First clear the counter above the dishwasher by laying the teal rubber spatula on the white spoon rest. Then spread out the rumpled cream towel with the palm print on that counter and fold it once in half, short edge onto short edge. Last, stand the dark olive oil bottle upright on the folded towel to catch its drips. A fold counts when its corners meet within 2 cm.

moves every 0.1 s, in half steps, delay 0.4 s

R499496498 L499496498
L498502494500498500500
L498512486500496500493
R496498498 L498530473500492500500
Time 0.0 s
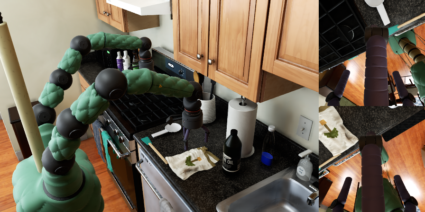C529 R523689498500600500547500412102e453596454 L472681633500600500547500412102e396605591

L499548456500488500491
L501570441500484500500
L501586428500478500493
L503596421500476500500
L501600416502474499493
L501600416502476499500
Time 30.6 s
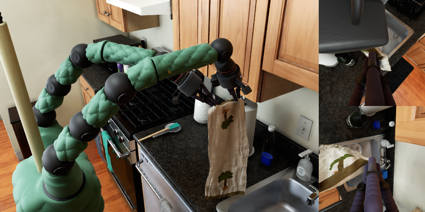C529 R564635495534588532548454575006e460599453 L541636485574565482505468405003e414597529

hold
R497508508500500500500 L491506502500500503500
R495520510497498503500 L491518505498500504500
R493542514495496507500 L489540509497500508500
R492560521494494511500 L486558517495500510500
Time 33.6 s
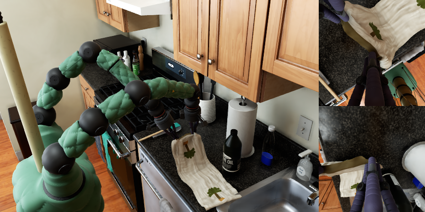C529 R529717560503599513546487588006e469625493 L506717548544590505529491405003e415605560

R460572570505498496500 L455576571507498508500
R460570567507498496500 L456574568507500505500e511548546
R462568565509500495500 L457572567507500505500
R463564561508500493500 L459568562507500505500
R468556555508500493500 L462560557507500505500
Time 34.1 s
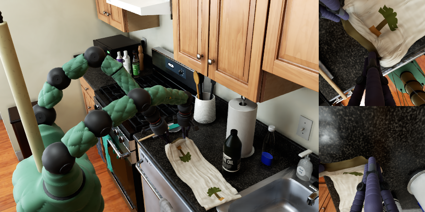C529 R520735577500599510545491589006e468640508 L497735565537592511531499405003e417613569

R473544545506500495500 L469548546505500503500
R479534534506500495500 L474538534507500502500
R487522522 L482524521
R492512512 L486514512
L491506505
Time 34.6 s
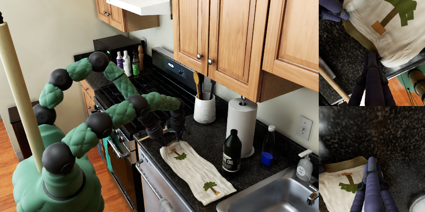C529 R513750590503599515544485589006e464652517 L490750579534593516532504405003e418622577

R497498500502500499500
R499496498
hold
hold
R497494503 L493494501
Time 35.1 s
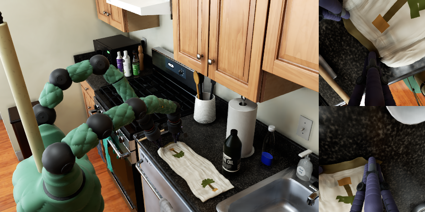C529 R510756596505598517544483588006e462657520 L486756584534592519532507406003e417627580

R491492508 L490492506
R485490519 L482492516
R478492527 L475494527
R475494532 L472496532
R474498534 L471498533
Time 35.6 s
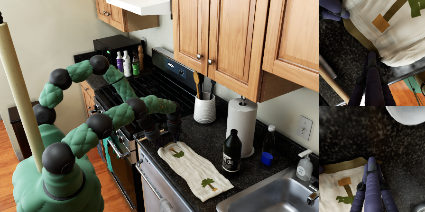C529 R510756596505598517544482588006e462657520 L486756584533592519532507406003e417627580

R480500528 L475502527
R485502519 L482504519
R491500508
hold
hold
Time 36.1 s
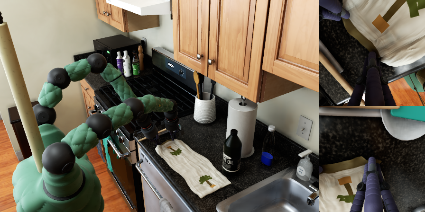C529 R506755602505598517544482588006e459659524 L482755590534592518532507406003e413626584

hold
R502490490502500499500 L501490489502500499500
R508480482502502496500 L505480482503500497500
R518460466500502494500 L515462466503500495500
R526444451501502492500 L523444451505500493500
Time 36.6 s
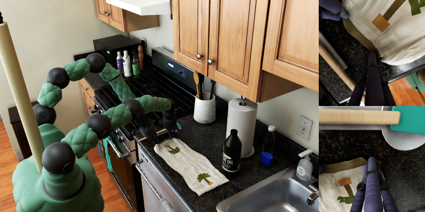C529 R504756605505598517544482588006e457661525 L480756593533592518532507406003e412626586

R537426436502502490500e526412454 L533428437505500490500
R543414425501502489500 L539416426505500488500
R547406420501502489500 L542410421505500488500
R545402418501502489500 L544406417505502488500
R547402417502502490500 L544406417502502487500
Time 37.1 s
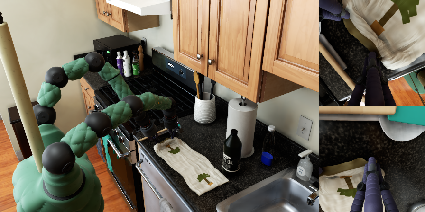C529 R506751601508598517544481588006e459653522 L483751589536591520532508406003e411623582

R545404415503502492500 L542406418501504489500
R545404415505504496500 L542406418496504490500
R545404415506504498500 L541406419493506492500
R545404415504504499500 L541406419492506494500
R544404417506504500500 L541406419492506494500
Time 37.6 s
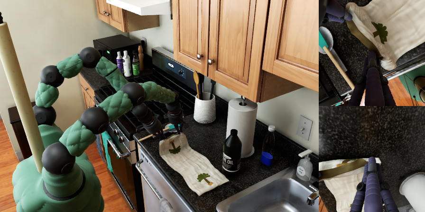C529 R515733585516597518544476587006e463632509 L492733573544587524533509406003e410613570

R544404417507504499500 L541406419491506492500
R544404417507504499500 L541406419491508492500
R544404417507504499500 L541406419491508492500
R544406417506504500500 L541406419491508492500
R544406419506502500500 L539406420489508494500
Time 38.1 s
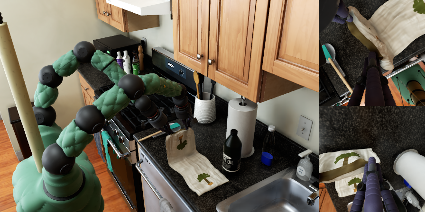C529 R525714568518596521545472585006e464617493 L501714556550585519530504405003e408603561

R542404418507502499500 L539406420489506494500
R542404418507504499500 L539406420490506495500
R542404418507504499500 L539406420492506494500
R544404419507504499500 L539406420491508492500
R544404419507504499500 L539406420491508492500
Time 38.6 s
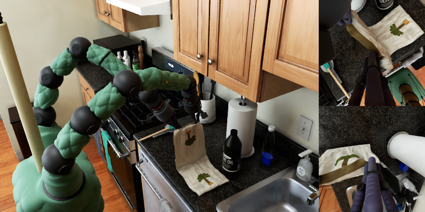C529 R534694551519595526548468582006e462607478 L511695539555583511526496403003e406596553

R544404419507504499500 L539404423491508492500
R542404421507504499500 L538406422491508492500
R541404419507504499500 L538404422491508492500
R542404421507504499500 L539406420491506492500
R542406421509502498500 L538406422491506492500
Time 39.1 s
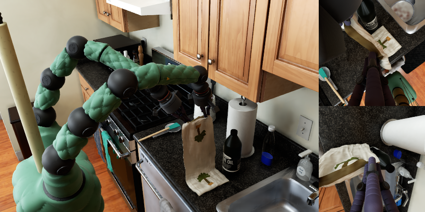C529 R544675534519593530550464579006e460602466 L520676523559580503521489403003e406593546

R544410419509502495500 L539408420491506492500
R541414419509500489500 L538412422491506489500
R539420420511500485500 L537418420491506487500
R535430427510500481500 L532428427492504485500
R530442437510500481500 L527440437494504484500
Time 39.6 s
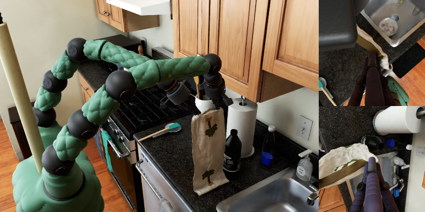C529 R553655517520592534552460576006e460600459 L529656506563577496516482403003e409594538

R523456453508500482500 L519456454494502487500
R516470470507500486500 L511468470
R508482485 L504482486498502494500
L498488494
hold
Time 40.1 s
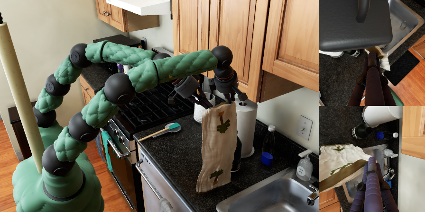C529 R561640500528587541548451573006e460600452 L538641490569572490511476404003e414597529

hold
hold
hold
hold
hold
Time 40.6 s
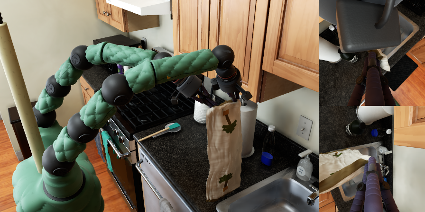C529 R563636496533584543545446571006e459599449 L540637486572568488509473404003e415598527

hold
hold
hold
hold
hold
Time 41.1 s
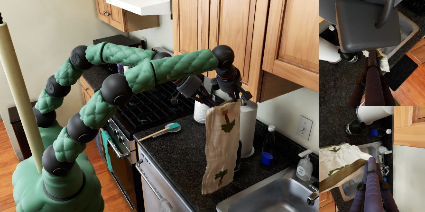C529 R563636495533584543545446571006e459599449 L540637485572568488509473404003e415598527

hold
hold
hold
hold
hold
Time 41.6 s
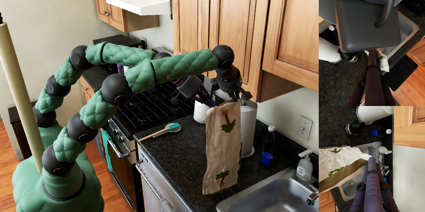C529 R563636495533584543545446571006e459599449 L540637485572568488509473404003e415598527

hold
hold
hold
hold
hold
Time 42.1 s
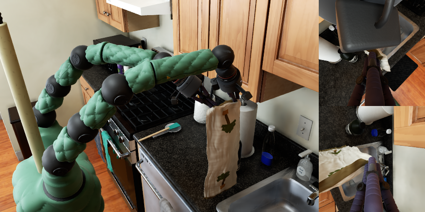C529 R563636495533584543545446571006e459599449 L540637485572568488509473404003e415598527

hold
hold
hold
hold
hold
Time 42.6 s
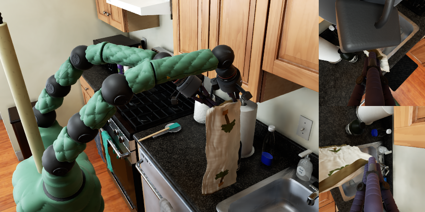C529 R563636495533584543545446571006e459599449 L540637485572568488509473404003e415598527

hold
hold
hold
hold
hold
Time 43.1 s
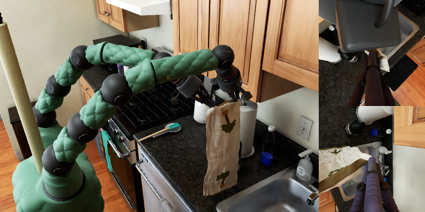C529 R563636495533584543545446571006e459599449 L540637485572568488509473404003e415598527

hold
hold
hold
hold
hold
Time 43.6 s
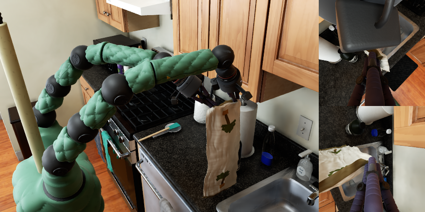C529 R563636495533584543545446571006e459599449 L540637485572568488509473404003e415598527

hold
hold
hold
R501500502 L496496498
R503502497 L498496494
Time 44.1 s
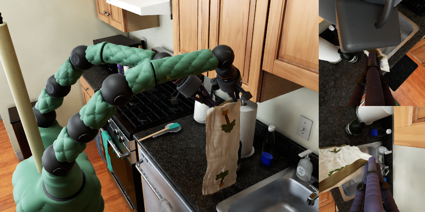C529 R563636495533584543545446571006e459599449 L540637485572568488509473404003e415598527

R506504489 L502498487
R510504484 L504502480
R513506475 L509502474
R515506474 L509502471
R513508478500498500500 L507504475498500501500
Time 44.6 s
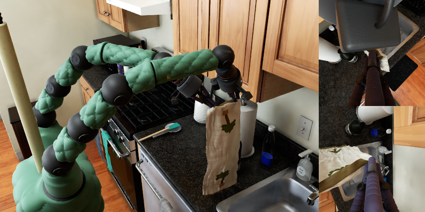C529 R564636495533584543545446571006e459599449 L540637485572568488509473404003e415599527

R508512488497498503500 L501508486500502503500
R498516507492498507500 L494512505500502506500
R488520526491498508500 L484516524499502508500
R478524545489496509500 L475520541501502510500
R472526556491496508500 L468524555
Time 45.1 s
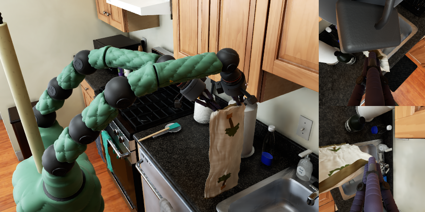C529 R567638490533584543545446572006e461601448 L543639480572568488509473404003e418602522

R466532564494498505500 L462528563500502506500
R463540570497500503500 L458536568501502504500
R459550575495500504500 L455548573502502506500
R458562582491502505500 L454560578505500506500
R456574586487502506500 L452572585507500508500
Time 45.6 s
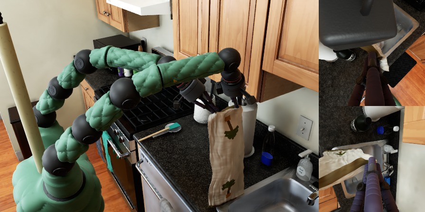C529 R565642494526589538546454576006e464603452 L541643484568572487509474404003e418601525

R456582589484502506500 L452582587508500509500
R453588589484500506500 L449588587508498512500
R451592590486500505500 L447592586508496512500
R450594589489498502500 L447594586508494512500e497496542
R450596586493498501500 L447596586508494509500
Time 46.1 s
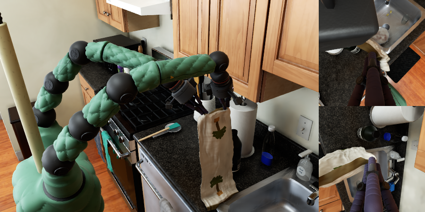C529 R557653509523592532549461578006e461601457 L533654499566574489509477403003e411595536

R450596586494496500500 L447596586508494509500
R449598584494496500500 L448596583508494509500
R449596584494496500500 L448596583508492509500
R450596586494498500500 L446596584508492509500
R450596586494498500500 L447596586508492509500
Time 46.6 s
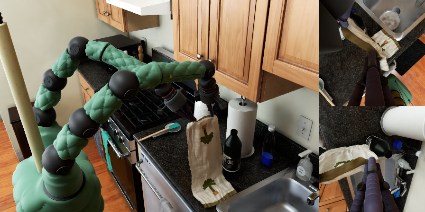C529 R547672527519595523550471582006e462603467 L524673517561579494514483402003e408594545

R450596586494496500500 L447596586507492508500
R450596586494496500500 L448598583505492509500
R450596583494496500500 L448598583505492509500
R450596583496496498500 L448598583508492509500
R452594582495498497500 L448596583508492509500
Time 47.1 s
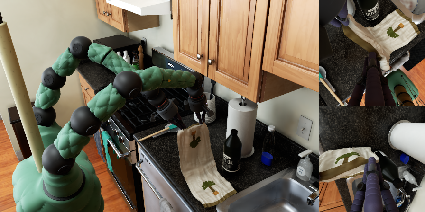C529 R538693545518597519548475584006e463608478 L514693534556583502519489403003e408596553

R449594582494498500500 L448596583508494509500
R452592582494498500500 L448596583508494509500
R453590580494496500500 L448594583507494508500
R454588578 L449592582505494509500
R455584576497496500500 L451588577502494509500
